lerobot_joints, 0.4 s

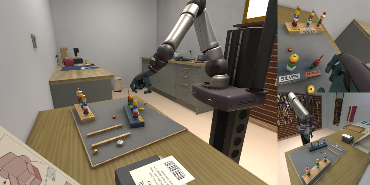R joints 49 23 61 123 -80 42 110, 490 -28 101, 7 8 -99, 75 -67 0, 23, tips 17 20 106, 16 74 108, 6 44 74, -10 40 66, -22 39 59. Torso joints 659. Base. Camera 703 667 334, -27 -92 -30, -96 29 -2
{"j1.pos": 49.4, "j2.pos": 22.9, "j3.pos": 60.8, "j4.pos": 123.0, "j5.pos": -79.6, "j6.pos": 42.1, "j7.pos": 110.2, "grip.pos": 24, "thumb_x.pos": 16.9, "thumb_y.pos": 20.2, "thumb_z.pos": 106.3, "index_x.pos": 16.4, "index_y.pos": 73.6, "index_z.pos": 108.0, "middle_x.pos": 6.5, "middle_y.pos": 43.6, "middle_z.pos": 73.8, "ring_x.pos": -9.8, "ring_y.pos": 40.1, "ring_z.pos": 65.7, "little_x.pos": -21.7, "little_y.pos": 39.4, "little_z.pos": 59.2, "t1.pos": 659.0, "forward.pos": 0.0, "left.pos": 0.0, "turn_left.pos": 0.0}

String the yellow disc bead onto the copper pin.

{"j1.pos": 34.2, "j2.pos": 32.9, "j3.pos": 51.2, "j4.pos": 121.3, "j5.pos": -84.8, "j6.pos": 56.8, "j7.pos": 135.2, "grip.pos": 25, "thumb_x.pos": 16.9, "thumb_y.pos": 19.5, "thumb_z.pos": 106.4, "index_x.pos": 16.8, "index_y.pos": 74.1, "index_z.pos": 107.9, "middle_x.pos": 6.5, "middle_y.pos": 43.8, "middle_z.pos": 73.2, "ring_x.pos": -9.8, "ring_y.pos": 40.2, "ring_z.pos": 65.7, "little_x.pos": -21.6, "little_y.pos": 39.4, "little_z.pos": 59.4, "t1.pos": 659.0, "forward.pos": 0.0, "left.pos": -0.1, "turn_left.pos": 0.0}
